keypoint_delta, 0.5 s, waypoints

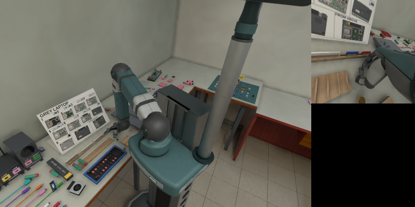R -251 941 898, -26 96 -6, -23 0 97, 6, tips 18 30 107, 18 59 108, 7 44 67. Base. Camera 1737, 3 58 81, 100 -5 0

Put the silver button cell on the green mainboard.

R500467500500500504502500496t499500499i500496498m500501498 B500500500
